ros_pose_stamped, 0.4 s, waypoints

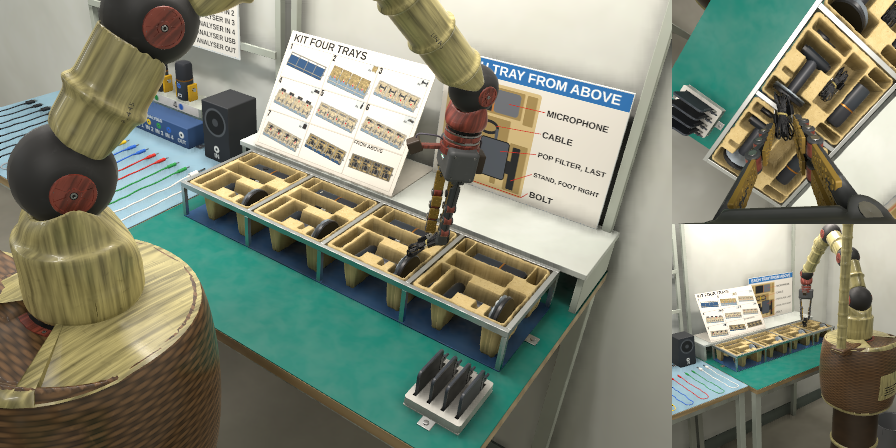R 621 -239 173, -5 6 -100, 76 65 0, 30. Base. Camera -349 -710 825, 69 50 -52, 61 -79 4
pose: {position: {x: 0.6214, y: -0.2395, z: 0.1726}, orientation: {x: -0.417, y: -0.908, z: -0.017, w: 0.034}}
gripper: {position: 0.0297}
base: {forward: 0.0000, left: 0.0000, turn_left: 0.000}

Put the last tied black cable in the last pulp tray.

pose: {position: {x: 0.6551, y: -0.3105, z: 0.1767}, orientation: {x: -0.653, y: -0.758, z: -0.006, w: 0.001}}
gripper: {position: 0.0003}
base: {forward: 0.0002, left: -0.0001, turn_left: 0.000}
